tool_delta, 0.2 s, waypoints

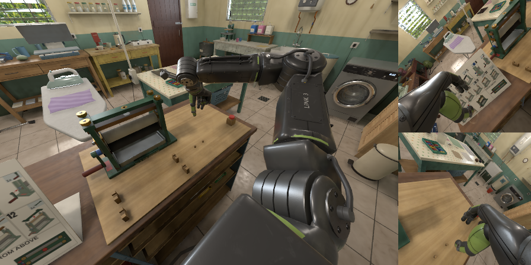R -7 327 517, -1 100 -1, 40 1 92, 48, tips 15 16 124, 24 78 125, 6 79 125, -10 40 66, -21 39 59. L -467 188 -65, 1 100 0, 47 0 -88, 40, tips 14 -20 124, 24 -74 126, 7 -75 125, -10 -40 66, -22 -40 59. Base. Head -43 42. Camera 527, 0 67 74, 100 0 0

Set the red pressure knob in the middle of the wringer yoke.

R431618548499500526501t500500500i500500500m500500500r500500500l500500499 L500500500500500500501t500500500i500500500m500500500r500500500l500500499 B500501499
